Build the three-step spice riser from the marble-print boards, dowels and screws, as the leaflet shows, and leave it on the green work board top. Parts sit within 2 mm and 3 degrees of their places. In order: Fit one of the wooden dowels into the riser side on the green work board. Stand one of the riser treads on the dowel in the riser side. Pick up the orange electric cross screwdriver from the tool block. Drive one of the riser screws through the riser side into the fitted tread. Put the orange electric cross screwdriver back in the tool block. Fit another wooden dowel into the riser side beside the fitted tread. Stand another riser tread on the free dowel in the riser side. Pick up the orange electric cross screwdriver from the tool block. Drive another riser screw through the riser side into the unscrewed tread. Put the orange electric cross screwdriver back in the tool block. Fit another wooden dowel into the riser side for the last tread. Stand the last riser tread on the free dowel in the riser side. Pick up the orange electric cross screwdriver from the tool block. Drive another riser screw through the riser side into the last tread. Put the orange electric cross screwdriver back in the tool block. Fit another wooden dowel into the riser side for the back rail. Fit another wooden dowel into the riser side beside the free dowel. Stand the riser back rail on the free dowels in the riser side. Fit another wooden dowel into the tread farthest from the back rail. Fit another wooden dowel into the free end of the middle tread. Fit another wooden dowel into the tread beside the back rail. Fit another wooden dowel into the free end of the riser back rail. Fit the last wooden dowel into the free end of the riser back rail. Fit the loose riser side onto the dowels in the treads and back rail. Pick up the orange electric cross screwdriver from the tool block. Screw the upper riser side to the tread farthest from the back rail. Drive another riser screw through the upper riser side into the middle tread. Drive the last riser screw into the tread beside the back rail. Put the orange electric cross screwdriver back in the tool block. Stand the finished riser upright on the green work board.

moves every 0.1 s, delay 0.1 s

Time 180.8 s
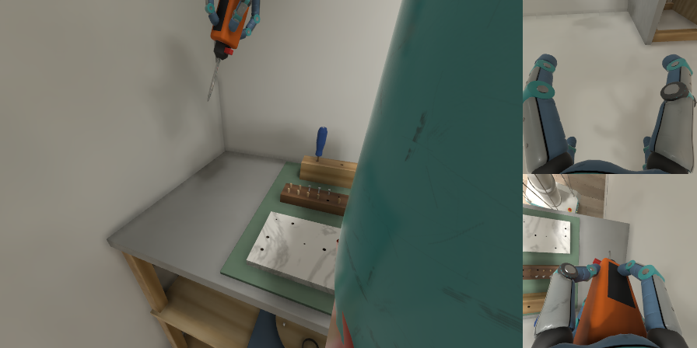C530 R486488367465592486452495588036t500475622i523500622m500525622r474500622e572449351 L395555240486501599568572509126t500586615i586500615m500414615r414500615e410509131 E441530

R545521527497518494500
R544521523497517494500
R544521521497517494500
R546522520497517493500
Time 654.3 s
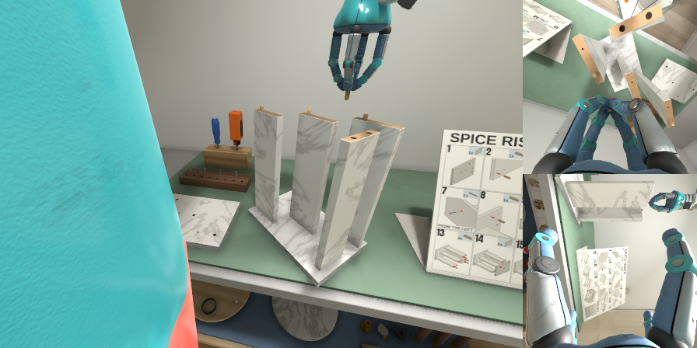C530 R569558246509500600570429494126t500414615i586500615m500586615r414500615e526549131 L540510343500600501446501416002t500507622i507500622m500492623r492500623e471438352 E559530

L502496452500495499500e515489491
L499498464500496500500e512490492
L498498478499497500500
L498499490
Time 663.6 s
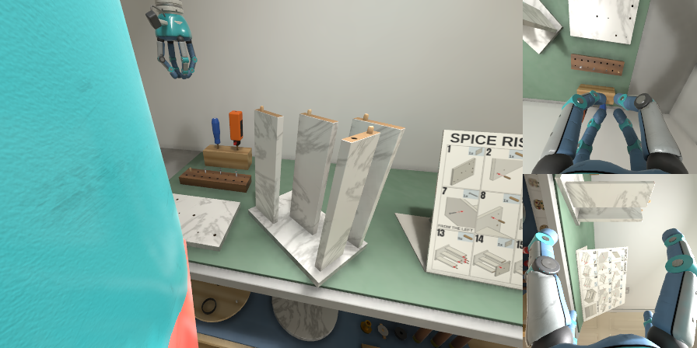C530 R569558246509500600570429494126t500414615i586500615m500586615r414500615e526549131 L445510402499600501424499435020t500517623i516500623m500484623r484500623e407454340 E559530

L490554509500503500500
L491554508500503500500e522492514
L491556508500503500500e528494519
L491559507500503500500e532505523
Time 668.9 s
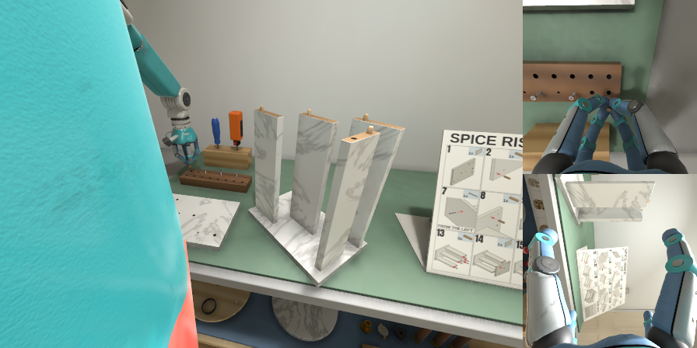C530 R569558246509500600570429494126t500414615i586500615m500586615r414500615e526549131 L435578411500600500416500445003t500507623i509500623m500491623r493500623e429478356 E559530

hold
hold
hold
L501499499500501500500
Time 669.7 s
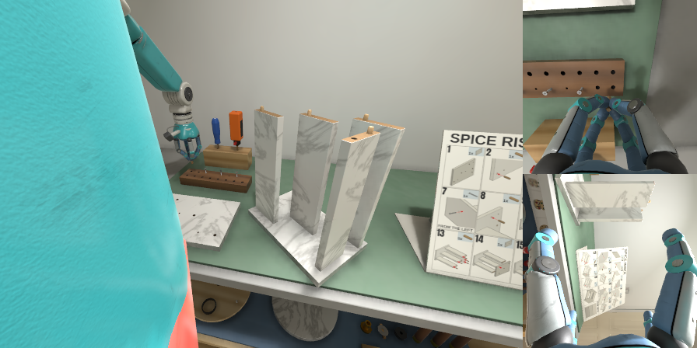C530 R569558246509500600570429494126t500414615i586500615m500586615r414500615e526549131 L439576412500600500413500450002t500507623i509500623m500491623r493500622e430477356 E559530

L550499500500522500500i475500482m501525482
L552498498500524500500
L556499495500525500500e525504506
L558498493500526500500e527503505
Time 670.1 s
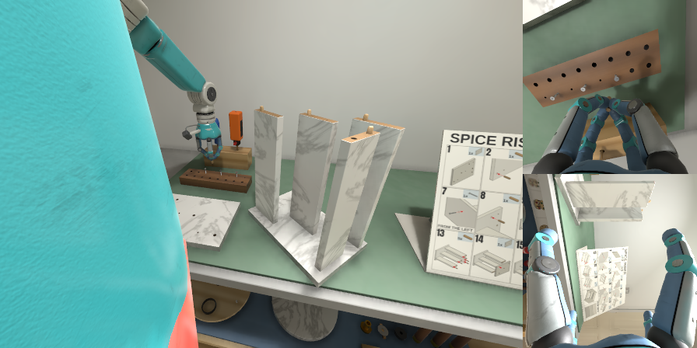C530 R569558246509500600570429494126t500414615i586500615m500586615r414500615e526549131 L459576412500600500402500480002t500506622i509500622m500491623r494500622e437479358 E559530

L557494492500526500500e525503504
L553489490500524500500e524499504
L548480486500522500500m501526481r522500484
L543470482500521500500
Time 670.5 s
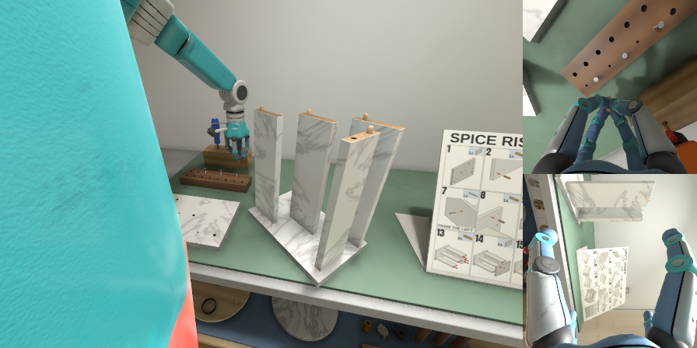C530 R569558246509500600571429494126t500414615i586500615m500586615r414500615e526549131 L483574408500600500402500518002t500506622i509500622m500491623r494500622e448479360 E559530

L539462479500520500500
L537459478500520500500m501526481
L536458477500520500500m501526481
L535458476500519500500m501526481r522499484
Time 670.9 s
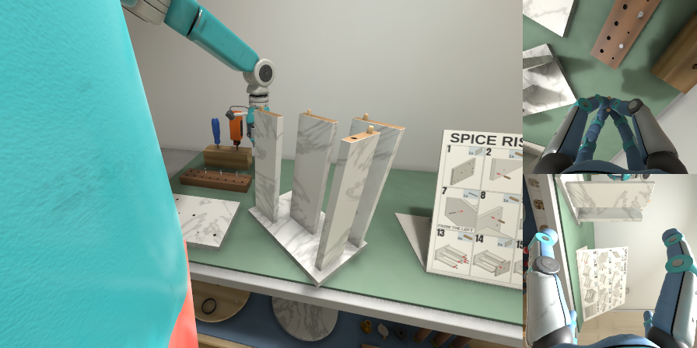C530 R569558246509500600570429494126t500414615i586500615m500586615r414500615e526549131 L501559400500600500412500548002t500506623i509500622m500491623r494500622e451471361 E559530

L532459475500518500500m501526481r522499484
L529460474499518500500i475499482m501526481r522499484
L526461470499518500500i475499482m501526481r522499484e507482498
L525460466500519500500i475499482m502526481
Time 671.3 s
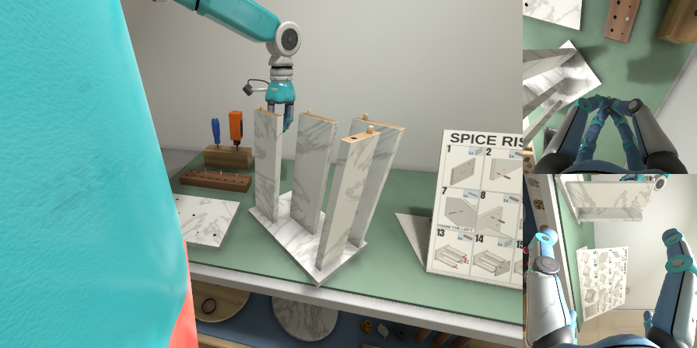C530 R569558246509500600570429494126t500414615i586500615m500586615r414500615e526549131 L515542389500600500429500571002t500506623i509500622m500491623r494500622e453464360 E559530

L523458464500519500500i475499482m502526481
L522458463500519500500t501484489i475499482m502526481
L521459463499520500500t501484489i475499482m502526481
L521462460499521500500i475499482m502526481
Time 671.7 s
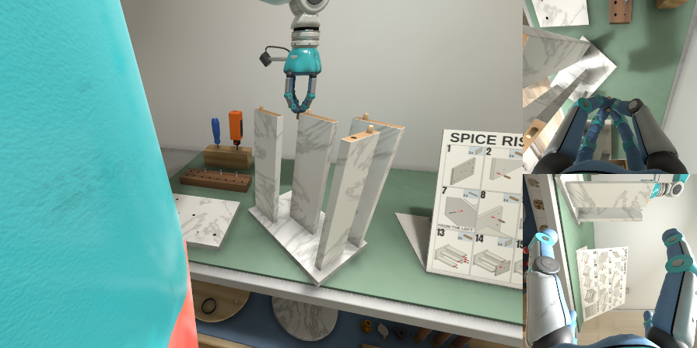C530 R569557246509500600570429494126t500414615i586500615m500586615r414500615e526549131 L526524374500600500452500588002t500506622i509500622m500491623r494500622e456456359 E559530

L517470455500522500500t501484490i475499482m502526481r522499485
L512479451500523500500t501484490i475499482m502526481r522499485e511489497
L508486447499526500500t501484490i475499482m502526481r522499485
L506491444499527500500i475499482m502526481r522499485
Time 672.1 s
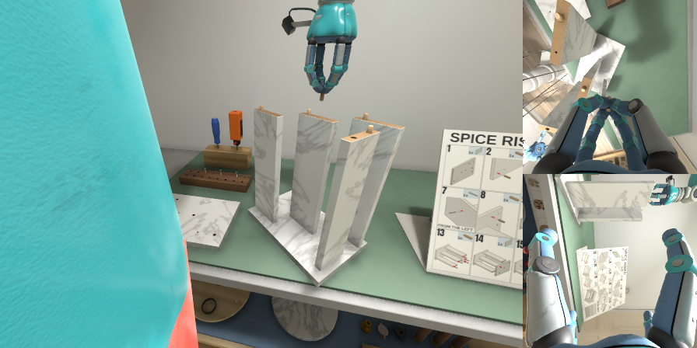C530 R569557246509500600570429494126t500414615i586500615m500586615r414500615e526549131 L533512355500600500484500599002t500506623i509500622m500491623r494500622e461451358 E559530

L504494445500526500500t501484489i475499482m502526481r522499484
L502495447500525500500t501484489i475499482m502526481r522499484
L498496450500524500500t501484489i475499482m502526481r522499484
L495497454500522500500t501484490i475499482m502526481r522499485e516495496
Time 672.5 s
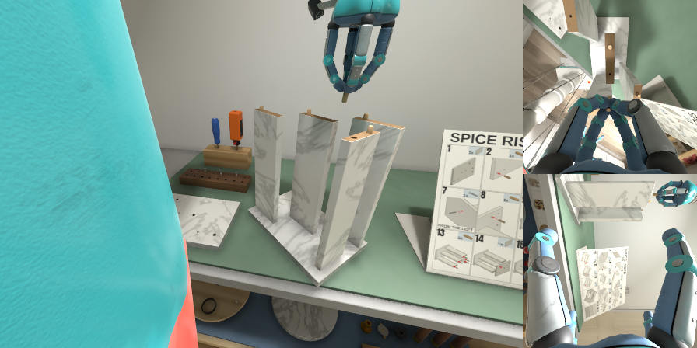C530 R569557246509500600570429494126t500414615i586500615m500586615r414500615e526549131 L535509331500600500523500597002t500506623i509500622m500491623r494500622e467450357 E559530

L495498465499517500500t501484490i475499482m502526481r522499485
L496499478499511500500t501484490i475499482m502526481r522499485
L497499490t501484490i475499482m502526481r522499485
Lt501484490i475499482m502526481r522499485
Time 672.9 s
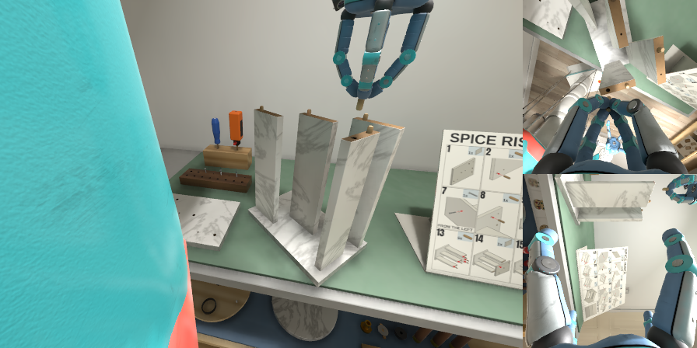C530 R569558246509500600570429494126t500414615i586500615m500586615r414500615e526549131 L533508316500600500548500588002t500506623i509500622m500491623r494500623e472448356 E559530

L499499500500500500500t501484489i475499482m502526481r522499484
Lt501484489i475499482m503526481r522499484
Lt501484489i475499482m503526481r522499484
L500499500t501484490i475499482m503526481r522498485
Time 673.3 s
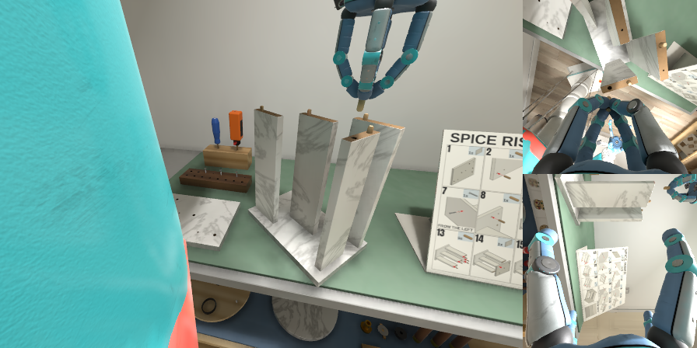C530 R569558246509500600570429494126t500414615i586500615m500586615r414500615e526549131 L532508315500600500549500587002t500506623i509500622m500491623r494500623e472448356 E559530

Lt501484490i475499482m503526481r521498485
Lt501484490i475498482m503526481r521498485
Lt501483488i473498480m503528479r523498483
L499501500t501482487i472498478m503529477r525498481
L500504500500500501500t501481487i472498478m503530477r525498481
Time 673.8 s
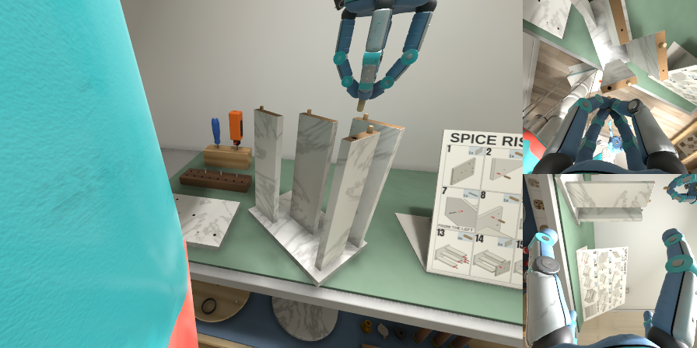C530 R569558246509500600570429494126t500414615i586500615m500586615r414500615e526549131 L532508315500600500549500587002t500506623i509500622m500491623r494500623e473448356 E559530

L500508500499500501500t501482487i471498477m503530476r525498480
L500511500t501482487i471498477m503530476r525498481
L500512500499500500500t501482487i471498477m503530476r525498481
L500513500499500501500t501482487i471498477m503530476r525498481
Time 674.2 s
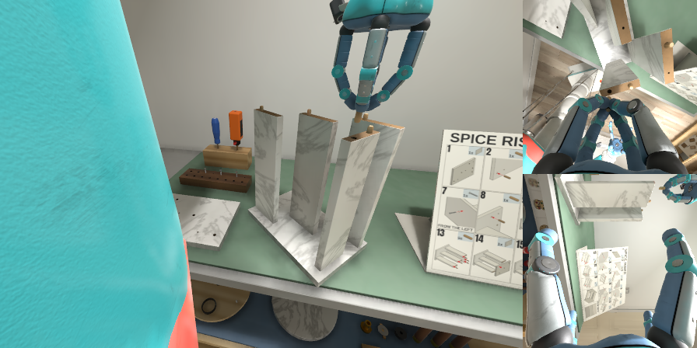C530 R569558246509500600570429494126t500414615i586500615m500586615r414500615e526549131 L533513315499600498549502587001t500506622i509500622m500491623r494500622e473450356 E559530

L500512500t501482487i471498477m503530476r525498481
L500510499t501482487i471498477m503530476r524498481
L500508499t501482487i471498477m503530476r524498481
L500505500t501482487i471498477m503530476r524498481
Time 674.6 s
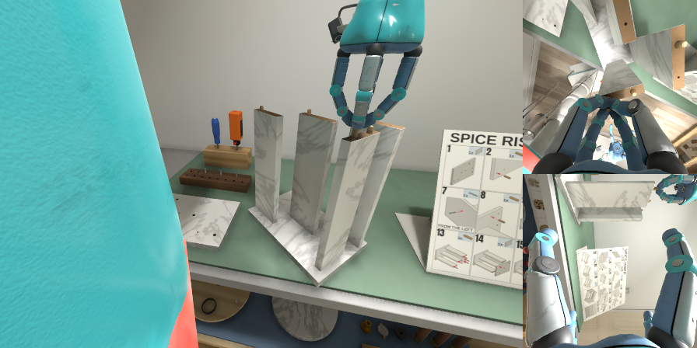C530 R569558246509500600570429494126t500414615i586500615m500586615r414500615e526549131 L533518315498600498548503587001t500506622i509500622m500491623r494500622e474453357 E559530

L499503500t501482487i471498477m503530476r524498482
L499503500t501482487i471498477m503530476r524498482
L499503500t501482487i471498477m503529476r524498482
Lt501482487i471498477m503529476r524498482
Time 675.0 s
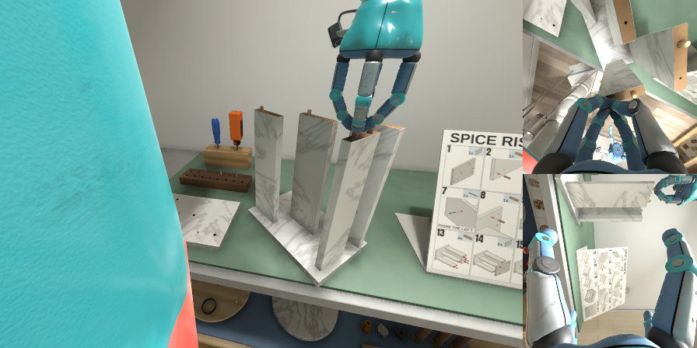C530 R569558246509500600570429494126t500414615i586500615m500586615r414500615e526549131 L533519316499600498549503587001t500506622i509500622m500492623r494500622e475454357 E559530

Lt501482488i471498478m503529477r524498483
Lt501482488i471498478m503529477r523498483
Lt501478483i466498469m503534469r528498476
L499500500t501469470i458499448m502542448r539499455
L499499500t501473477i462499460m501538460r535499465
Lt500490494i484499490m501517490r514499491
L499498499t500502501i501500500m500499500r498500501
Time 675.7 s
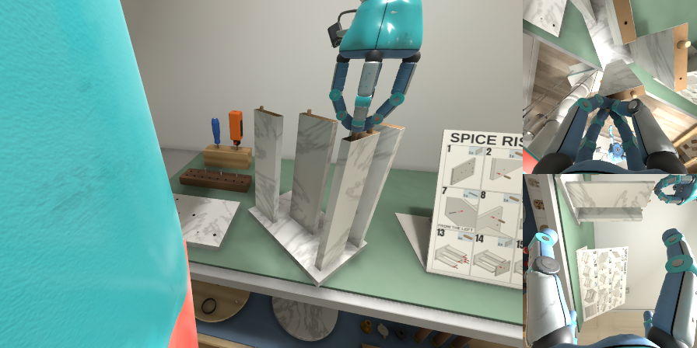C530 R569558246509500600571429494126t500414615i586500615m500586615r414500615e526549131 L533519316498600498548503587000t500505622i509500622m500492622r495500622e475454357 E559530

Lt500503500i502500500m500498500r497500500
Lt500503500i503500500m500497500r497500500
Lt500504500i503500500m500496500r496500500
Lt500514500i513500500m500487500r486500500
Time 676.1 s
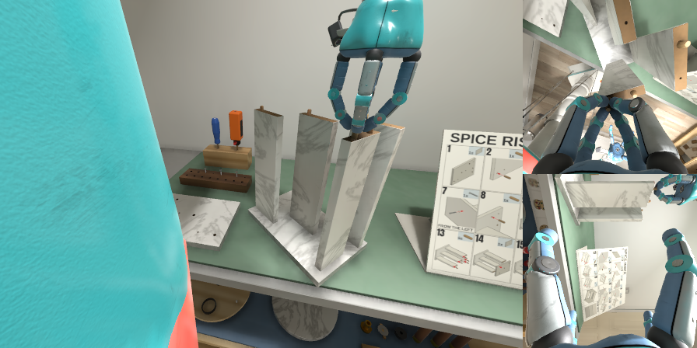C530 R569558246509500600570429494126t500414615i586500615m500586615r414500615e526549131 L533519315498600498548503587007t500509623i512500623m500489623r492500622e475454357 E559530

Lt500519500i518500500m500482500r480500500
Lt500516500i515500500m500485500
hold
Lr495500500
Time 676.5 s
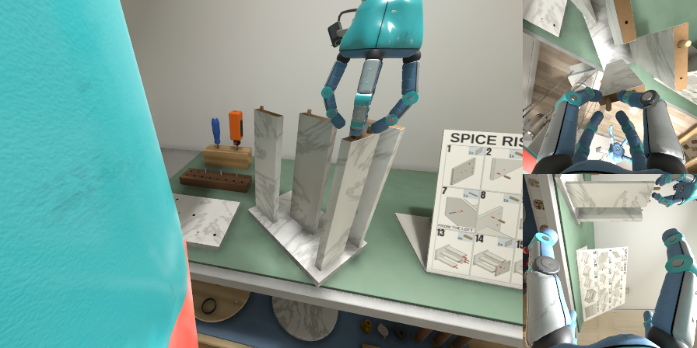C530 R569558246509500600570429494126t500414615i586500615m500586615r414500615e526549131 L533519315498600498548503587038t500526623i526500623m500475623r476500622e475454357 E559530

Lr498500500
Lr499500500
Lr499500500
Lt500497500i497500500m500504500r503500500
L499499500500496500500t500496500i496500500
L499499500500490500500t500501500i500500501m500499500r499500500
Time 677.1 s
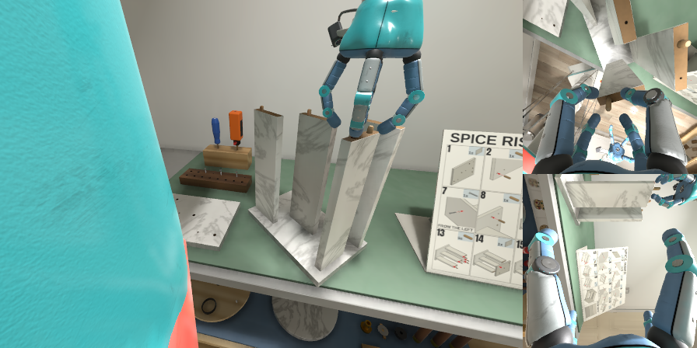C530 R569558246509500600570429494126t500414615i586500615m500586615r414500615e526549131 L533519315498600498548503587044t500528623i529500623m500471623r471500622e475454357 E559530

L499502500501485499500i502500500
L499507499502481499500e501499500
L499518499501483499500r499500501e503504500
L499528500501488499500
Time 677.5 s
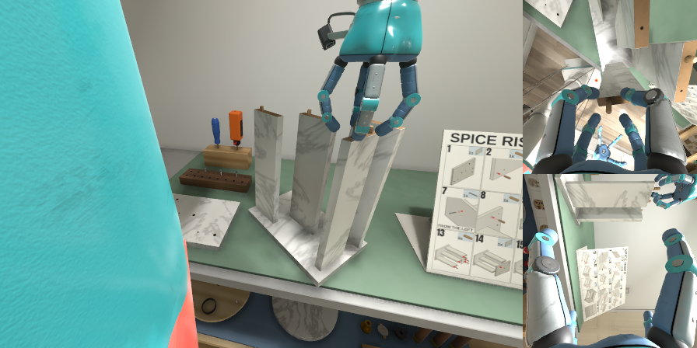C530 R569558246509500600570429494126t500414615i586500615m500586615r414500615e526549131 L533521315499600499529501596045t500529623i529500623m500471623r471500622e475454357 E559530

L499533500501493500500
L499530500
L499524500
L500517500
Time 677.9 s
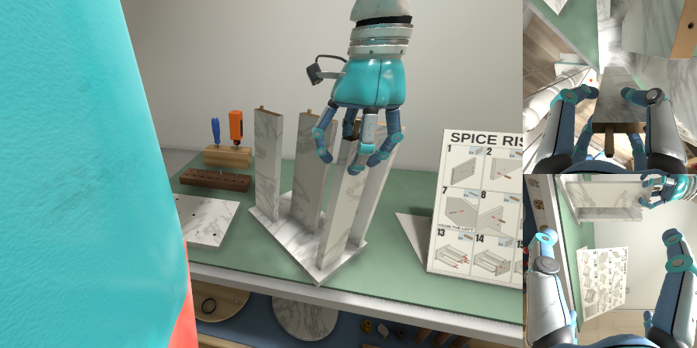C530 R569557246509500600571429494126t500414615i586500615m500586615r414500615e526549131 L532533315500600500517500598046t500529623i529500623m500471623r470500623e477460357 E559530

L500513499
L499512499
L498516500
L498518501
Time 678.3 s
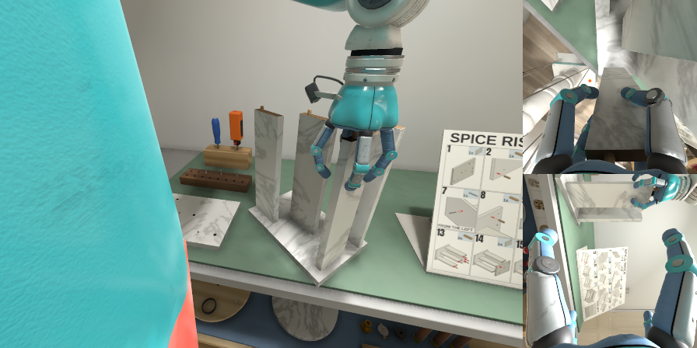C530 R569557246509500600570429494126t500414615i586500615m500586615r414500615e527549131 L533539315501600500518500598046t500529623i529500623m500471623r471500623e478463358 E559530

L498519501
L497520501
L497520501
L497520501
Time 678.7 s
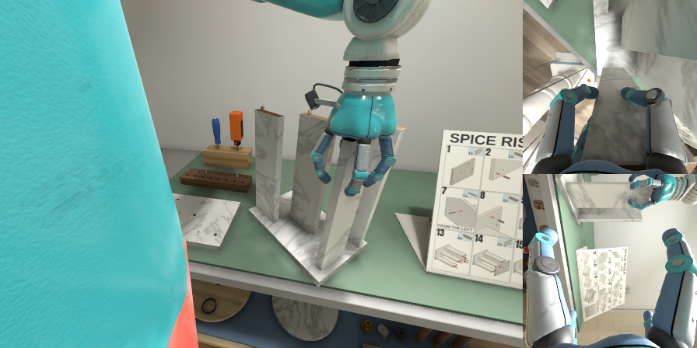C530 R569557246509500600570429494126t500414615i586500615m500586615r414500615e527549132 L534541316502600500518500598046t500529623i529500623m500471623r471500623e479465358 E559530

hold
hold
L497508501
L497499501
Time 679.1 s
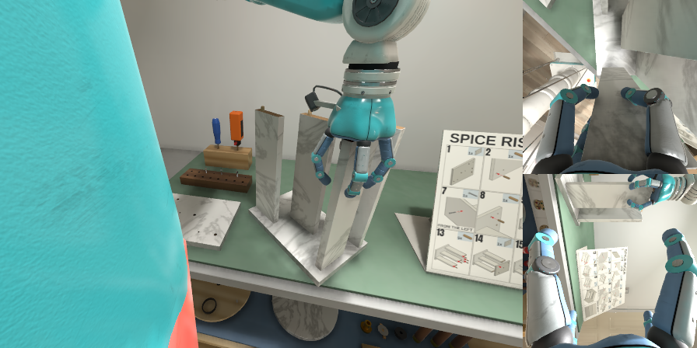C530 R569557246509500600570429494126t500414615i586500615m500586615r414500615e527549132 L534541316502600500518500598046t500529623i529500623m500471623r471500623e479465358 E559530

L498494501
L498487500
L498476499e497484499
L499466500500500501500
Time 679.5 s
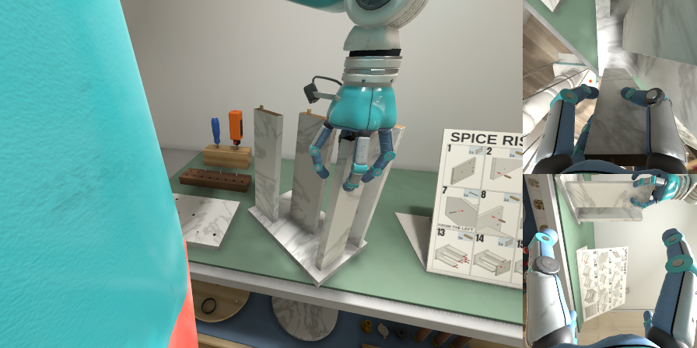C530 R569557246509500600570429494126t500414615i586500615m500586615r414500615e526549131 L532537315500600500517500598046t500529623i529500623m500471623r471500623e478463358 E559530

L499456500
L499451500500500501500
L498451499
L498452499500500501500
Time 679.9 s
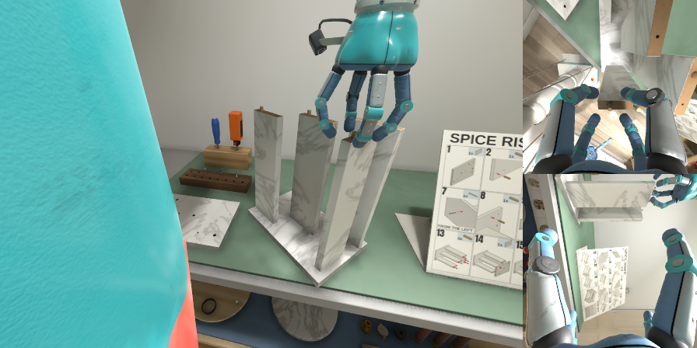C530 R569558246509500600570429494126t500414615i586500615m500586615r414500615e526549131 L532519316499600500518500598046t500529623i529500623m500471623r471500623e475454357 E559530

L499457500
L500463500
L500473500e497487496
L499483499
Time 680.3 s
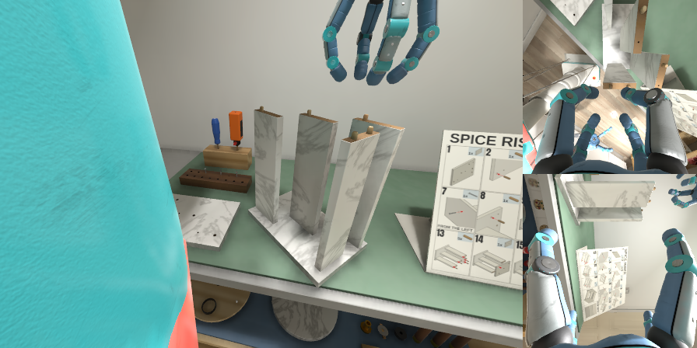C530 R569558246509500600570429494126t500414615i586500615m500586615r414500615e526549131 L532502316498600500518500598046t500529623i529500623m500471623r471500623e472447355 E559530

L499492499
L500497500
hold
hold
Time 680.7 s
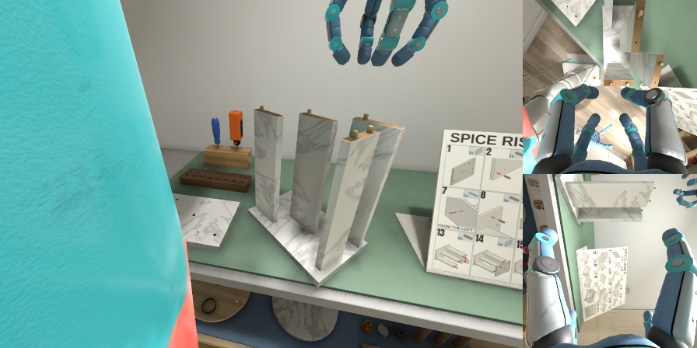C530 R569557246509500600570429494126t500414615i586500615m500586615r414500615e526549131 L532499316498600500518500598046t500529623i529500623m500471623r471500623e472444354 E559530

hold
hold
L499499499
hold
hold
L499499500
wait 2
B498500504
B491500516
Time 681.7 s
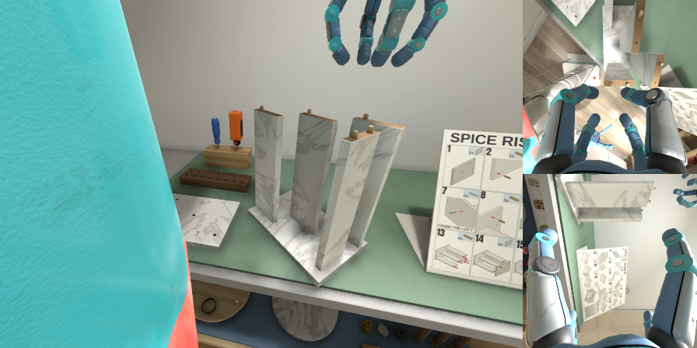C530 R569557246509500600570429494126t500414615i586500615m500586615r414500615e526549131 L532499316498600500518500598046t500529623i529500623m500471623r471500623e472444354 E559530

B481499533
B472500549
R496497499 L494497497 B466501559
B463502571
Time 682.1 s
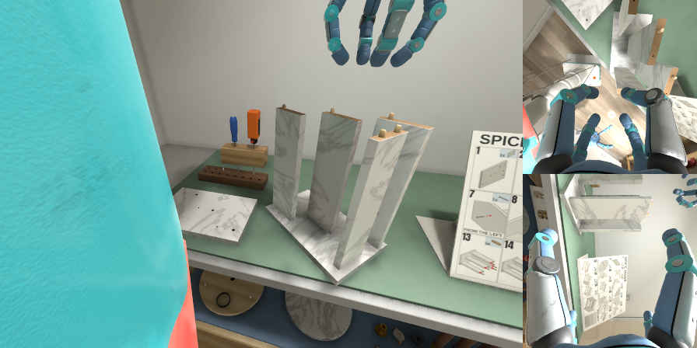C530 R569558246509500600571429494126t500414615i586500615m500586615r414500615e526549131 L531499316498600500518500598046t500529623i529500623m500471623r471500623e471444354 E559530

L500500501 B462502580
R500500501 B464501581
B469503575
B477504563
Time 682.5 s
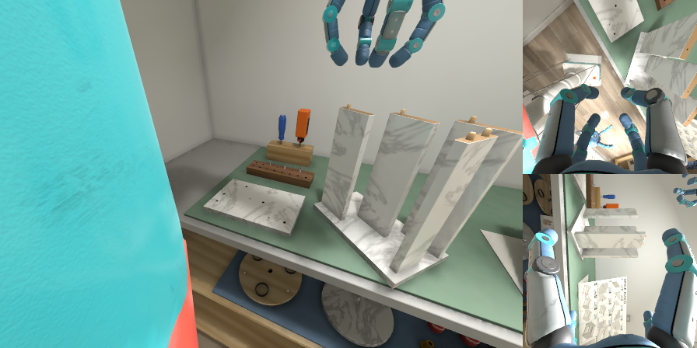C530 R569557246509500600570429494126t500414615i586500615m500586615r414500615e527549131 L531499316498600500518500598046t500529623i529500623m500471623r471500623e472444354 E559530

B486504550
R502499502 L503500503
R501499499
R501499497 L503499498
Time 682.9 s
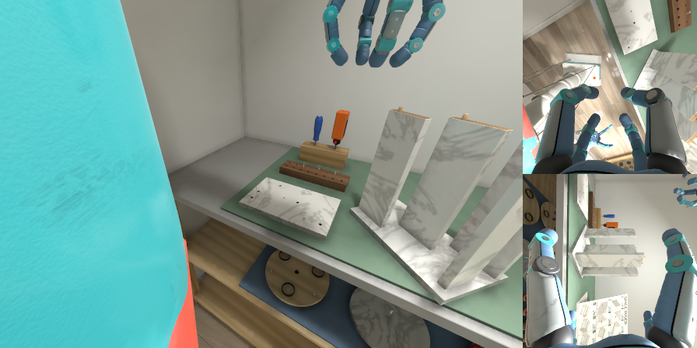C530 R569557246509500600570429494126t500414615i586500615m500586615r414500615e527549131 L531499316498600500518500598046t500529623i529500623m500471623r471500623e472444354 E559530

hold
hold
hold
hold
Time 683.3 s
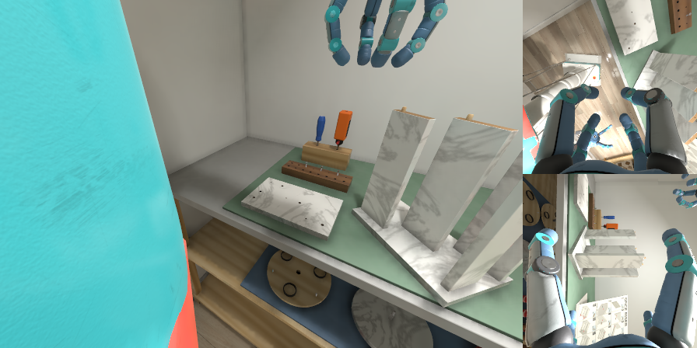C530 R569557246509500600570429494126t500414615i586500615m500586615r414500615e527549131 L532499316498600500518500598046t500529623i529500623m500471623r471500623e472444354 E559530

hold
hold
hold
L502501503500496498500t500508500i508500500m500492500r492500500 B500500500
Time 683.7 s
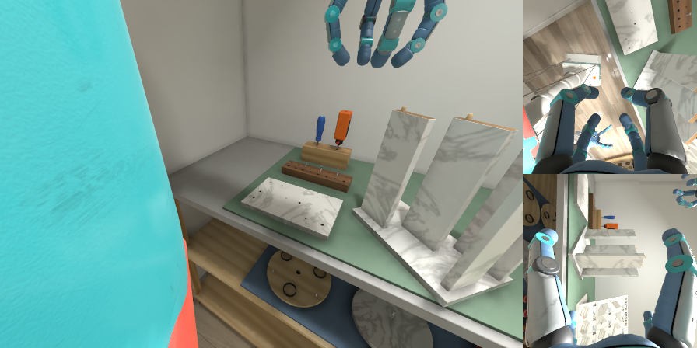C530 R569557246509500600570429494126t500414615i586500615m500586615r414500615e526549131 L532499316498600500518500598046t500529623i529500623m500471623r471500623e472444354 E559530

L505504508501490497500t500516500i516500500m500484500r484500500
L508508516501480494500t500523500i524500500m500476500r476500500
L511512522501472490500t500526500i527500500m500473500r472500500
L513515526500467488500t500528500i529500500m500471500r471500499
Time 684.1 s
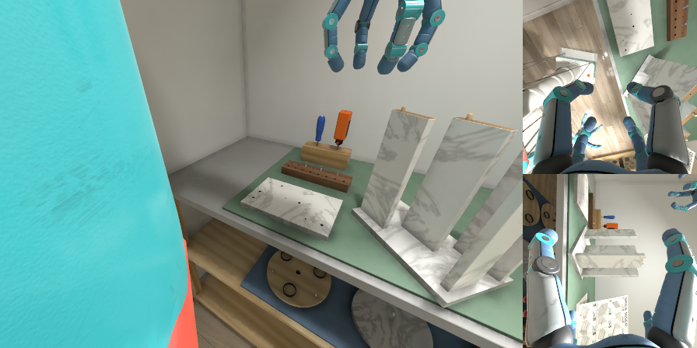C530 R569558246509500600571429494126t500414615i586500615m500586615r414500615e526549131 L534502319503600501502499600073t500544623i542500623m500458623r458500624e470445355 E559530

L515516529498465487500t500526497i529500496m500471496r471500495
L518517532496462486500t500526490i528500489m500472489r472500489
L518518532495461485500t500526484i528500484m500473484r472500484e489508503
L515517529494465486500t500520486i520500487m500480487r480500487
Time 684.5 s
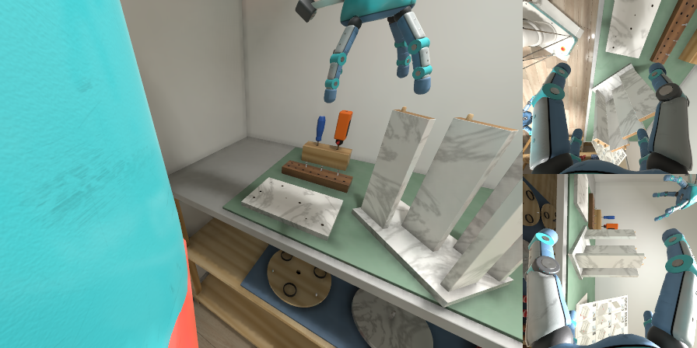C530 R569557246509500600571429494126t500414615i586500615m500586615r414500615e526549131 L542509332520598505451506587126t500577620i577500621m500423621r423500621e464450357 E559530

L513513525494470487500
L509509517495478491500t500503496
L506506510497486494500t500500499
L503502505499494497500
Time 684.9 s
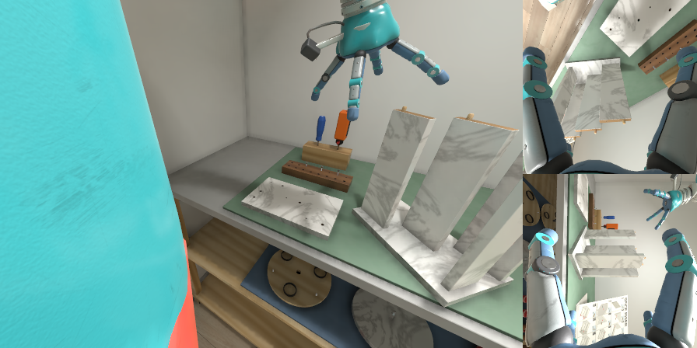C530 R569557246509500600570429494126t500414615i586500615m500586615r414500615e527549131 L548515343534594509421524556126t500596607i596500608m500404608r404500608e461453358 E559530

hold
L499498499500500500500
L499499499
hold
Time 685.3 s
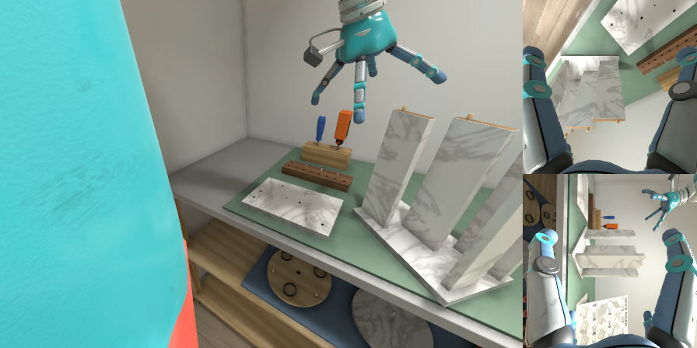C530 R569557246509500600570429494126t500414615i586500615m500586615r414500615e527549131 L549516344536593510418526551126t500595607i596500608m500403608r404500608e461454359 E559530

hold
L501502500501500496500
L503505500502500492500
L505510501504500488500
L507515502505500483500
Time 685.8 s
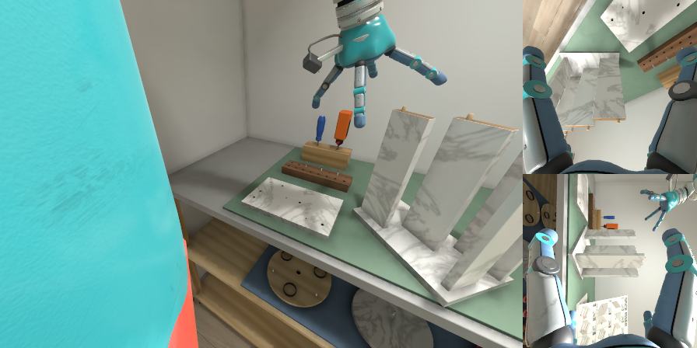C530 R569557246509500600570429494126t500414615i586500615m500586615r414500615e526549131 L550517344541590511420530552126t500595607i596500608m500403608r404500608e460455359 E559530

L509518502505501479500
L509519501506501477500
L510520501507501476500
Re500499500 L512521500507501475500e489552502
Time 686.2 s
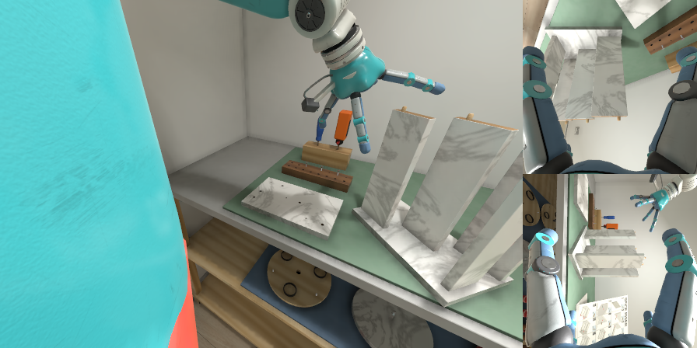C530 R569557246509500600570429494126t500414615i586500615m500586615r414500615e527549131 L554525345565574517431548555126t500595607i596500608m500403608r404500608e455462360 E559530

L512521501507500475500e488564498
L511522503507500475500e487566493
L510521502507500475500
L511521501507500476500
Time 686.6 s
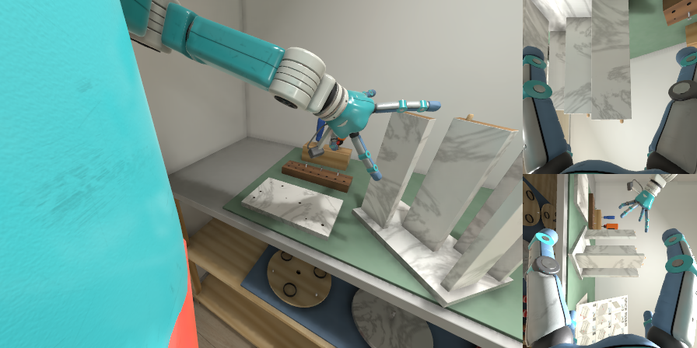C530 R569557246509500600570429494126t500414615i586500615m500586615r414500615e527549131 L560534346587544522452564561126t500595607i596500608m500403608r404500608e450487360 E559530

L510520501507500477500
L509519501506500479500
L506514501505500484500
L504509500504500490500
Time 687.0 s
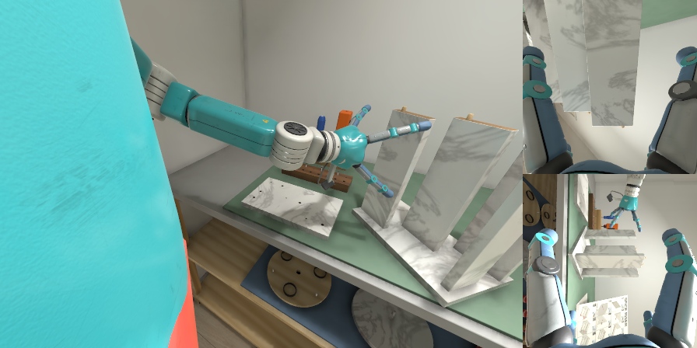C530 R569557246509500600570429494126t500414615i586500615m500586615r414500615e527549131 L565542347596510525476571566126t500595607i596500608m500403608r404500608e446516348 E559530

L502504499502500495500
L501501499501500498500
L500499500
hold
